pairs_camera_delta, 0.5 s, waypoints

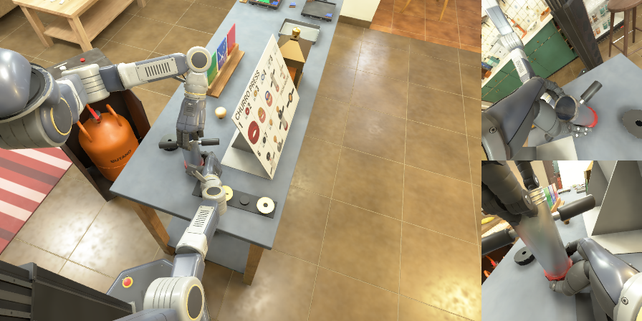R -159 13 1000, -67 -4 74, 53 -73 44, 60, tips 16 12 125, 23 87 128, 6 86 125, -10 43 56, -22 42 51. L -157 -67 879, -3 55 84, 21 -81 54, 49, tips 14 -9 124, 23 -75 126, 6 -71 125, -10 -42 56, -22 -42 51. Base. Camera 874, 3 -54 -84

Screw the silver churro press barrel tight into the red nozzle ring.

R: position x=+2 y=+0 z=+1 rotation rx=-0.1 ry=+0.3 rz=+0.0 grip=-16 thumb thumb_x=+2 thumb_y=+38 thumb_z=-10 index index_x=-1 index_y=-8 index_z=+0 middle middle_x=+0 middle_y=-28 middle_z=-8 ring ring_x=+0 ring_y=+0 ring_z=+0 little little_x=+1 little_y=-1 little_z=+1 | L: position x=+0 y=-1 z=+2 rotation rx=+1.1 ry=-17.3 rz=-25.9 grip=+20 thumb thumb_x=+2 thumb_y=+6 thumb_z=+0 index index_x=+0 index_y=-11 index_z=+0 middle middle_x=+1 middle_y=-18 middle_z=+0 ring ring_x=+0 ring_y=+2 ring_z=+6 little little_x=+0 little_y=+1 little_z=+3 | base forward=+0 left=+0 turn_left=+0.0
